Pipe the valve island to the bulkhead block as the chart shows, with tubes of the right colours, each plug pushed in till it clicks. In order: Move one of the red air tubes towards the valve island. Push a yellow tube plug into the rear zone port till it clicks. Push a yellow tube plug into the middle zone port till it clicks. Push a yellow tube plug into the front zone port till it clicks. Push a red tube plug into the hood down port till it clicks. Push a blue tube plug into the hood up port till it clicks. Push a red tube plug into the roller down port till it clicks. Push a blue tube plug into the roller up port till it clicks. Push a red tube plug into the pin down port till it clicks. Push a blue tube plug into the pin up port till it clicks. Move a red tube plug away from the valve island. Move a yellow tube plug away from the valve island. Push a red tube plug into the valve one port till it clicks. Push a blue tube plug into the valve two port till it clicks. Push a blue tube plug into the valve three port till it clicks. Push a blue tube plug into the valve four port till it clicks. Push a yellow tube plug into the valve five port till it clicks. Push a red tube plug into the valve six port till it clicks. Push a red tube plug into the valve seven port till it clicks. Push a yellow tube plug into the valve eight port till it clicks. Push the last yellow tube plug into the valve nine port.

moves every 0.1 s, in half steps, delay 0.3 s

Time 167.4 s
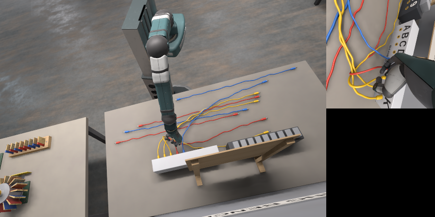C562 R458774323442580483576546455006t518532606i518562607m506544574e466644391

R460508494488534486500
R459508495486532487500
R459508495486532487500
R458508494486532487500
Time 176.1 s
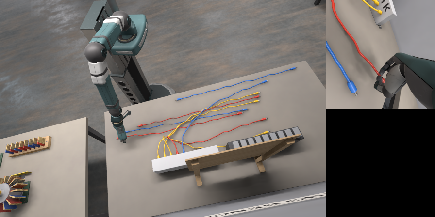C562 R379782338462592495535509407000t518536607i519552608m507545562e391650403

R556502527510470510500
R554502523510472510500
R553502517510470510500
R550502512510470510500
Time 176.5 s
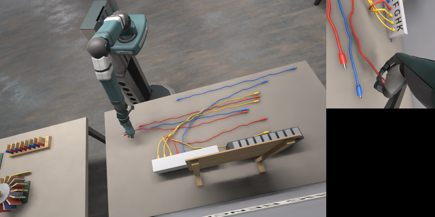C562 R390780344455589493554521418000t518536607i519551608m507545562e398645404

R541502505509474509500
R531502499507480508500
R523502496506484506500
R516500496504490503500
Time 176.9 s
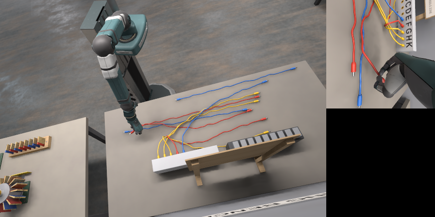C562 R400781347450586489568531434000t518536607i519551608m507545562e404644404

R510500497503496501500
R504500498500498500500
hold
hold
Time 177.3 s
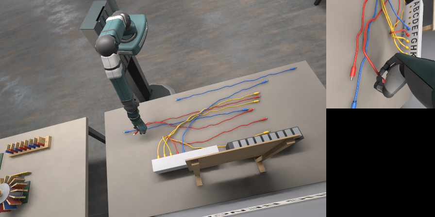C562 R405781347447584486574537444000t518536607i519551608m507545562e408645404

hold
B508500499
B521500496
R504500500 B535500493
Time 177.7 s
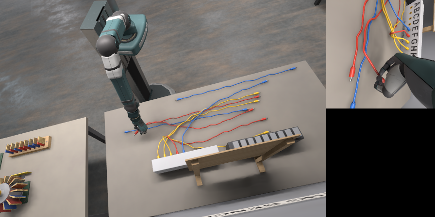C562 R406781346447584485575537445000t518536607i519551608m507545562e408645404

B547500490
B555499488
B559499487
B559499489
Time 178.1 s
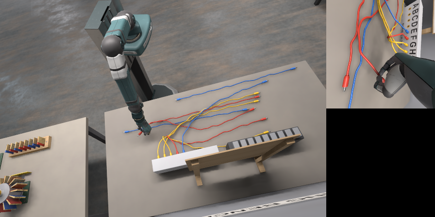C562 R414781344447584486574537444000t518536607i519551608m507545562e415645402

B555500490
B546500491
R497498499500500500500i502491495 B534500493
Rt501512493i502490493 B519500495
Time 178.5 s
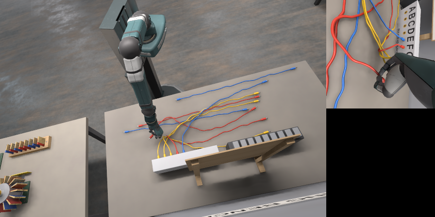C562 R434781337447584488572537441000t518536607i519551608m507545562e436645396

Rt501510495i502492495
hold
R496500502
hold
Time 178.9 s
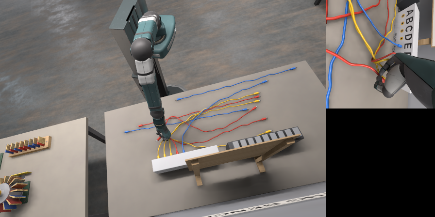C562 R443781334446584489571538440000t518536607i519551608m507545562e449645392

hold
hold
hold
hold
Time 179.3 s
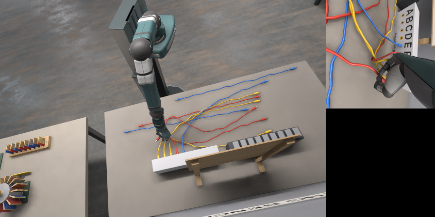C562 R443781334446584489571537440000t518536607i519551608m507545562e449645392

hold
R506500503501496502500
R515500507502490504500
R526500511505486504500
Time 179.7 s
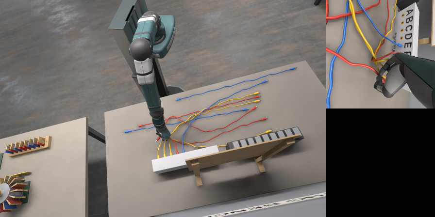C562 R443781334447584489571537440000t518536607i519551608m507545562e449645392

R535500515506482506500t501512494i502490494
R545500519507474508500t501513493i502489493
R553500521508468510500t502515492i503487492
R558500523508466511500t502517490i503486490
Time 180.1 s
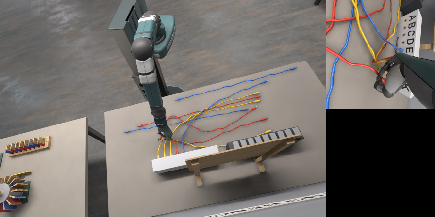C562 R446781335446583487574540446000t518536607i519551608m507545562e450645392

R559500520508464510500t502516491i503486491
R558500518509464509500t502514492i503488492
R558500518509466509500t501510495i502492495
R556500515508466510500
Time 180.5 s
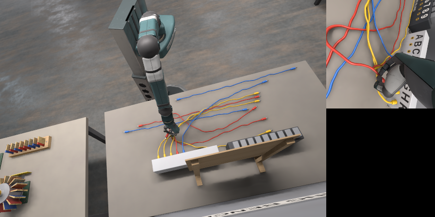C562 R457781339444580478581548467000t518536607i519551608m507545562e457643393

R555500513508466510500t501512494i502490494
R556502510508466510500t501514492i502488492
R556502501508466510500t502515491i503487491
R554508473508468510500t502517490i503485490
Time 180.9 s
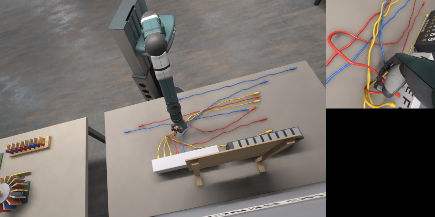C562 R469781343446578469583555492000t518536607i519551608m507545562e465643394

R550512445507472508500t502519488i503484488
R538516436505484504500
R522516440i504484488
R512512448t502519488
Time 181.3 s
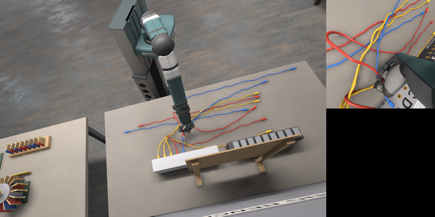C562 R481782339450576460578560516000t518536607i519551608m507545562e472646395

R508506457
R508504468
R505502479
R501500490
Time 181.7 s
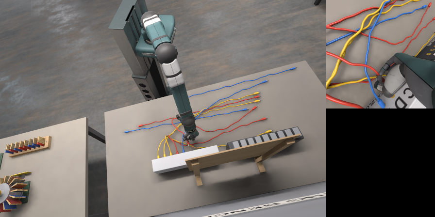C562 R485785327450576459577561520000t518536607i519551608m507545562e474657392

Rt502518489i504485489
Rt501513492i502488492
Rt501510495i502492495
hold
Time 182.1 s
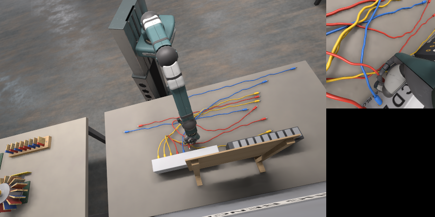C562 R486785323450576459577561520000t518536607i519551608m507545562e474661391

hold
hold
hold
hold
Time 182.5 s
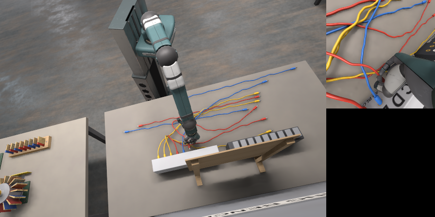C562 R486785323450576459577561520000t518536607i519552608m507545562e474661391

hold
hold
hold
hold
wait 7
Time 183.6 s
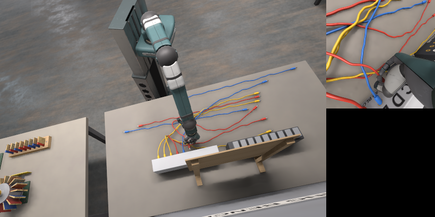C562 R486785323450576459577561520000t518536607i519552608m507545562e474661391

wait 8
R501500497503502501500
R502500492505502502500
R503500489508504502500
R503500489510504501500
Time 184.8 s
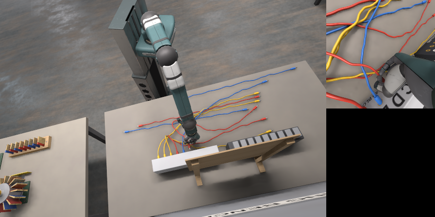C562 R486785323450576459577561520000t518536607i519552608m507545562e474661391

R503500489508504502500t501511494i502490494
R502498492505502502500t501510494i502491494
R501498493
R502498492
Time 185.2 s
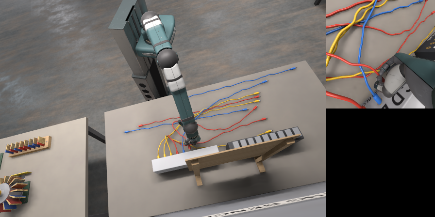C562 R487785321448578465577561522000t518536607i519552608m507545562e474665390

R502500492t501510495
R502502492
R501500493
R501498493
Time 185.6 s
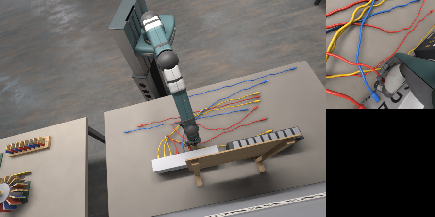C562 R487785319448578467576561522000t518536607i519552608m507545562e474667390

Rt501511494
Rt501513493i502489493
Rt501514492i503487492
Rt502516490i503486490
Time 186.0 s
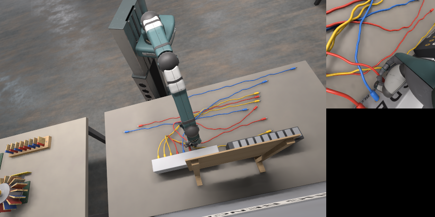C562 R487785318448578467576561522000t518536607i519552608m507545562e474669390

R502500495t502519487i503483487
R502500492t502521486i504482486
R503498489
R503498485
R503500485
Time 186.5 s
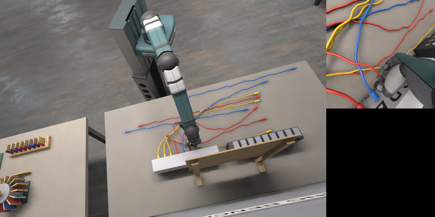C562 R487785318448578467576561522000t518537607i519551608m507545562e474669390

R503496480
R504496477
R504496475
R505498479
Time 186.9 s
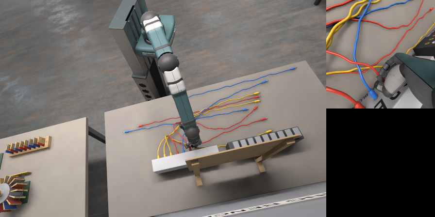C562 R488785316447578467576561523000t518537607i519551608m507545562e474672390

R505494479
hold
R504496486
R503498496
